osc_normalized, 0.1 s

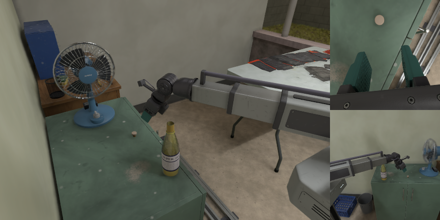R 652 388 139, 42 27 -87, 54 -84 0, 47. Camera -61 698 650, 74 -40 -53, -49 -87 -2

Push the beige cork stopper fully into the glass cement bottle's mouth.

[-0.001, -0.002, -0.054, 0.007, -0.012, 0.000, 0.00]
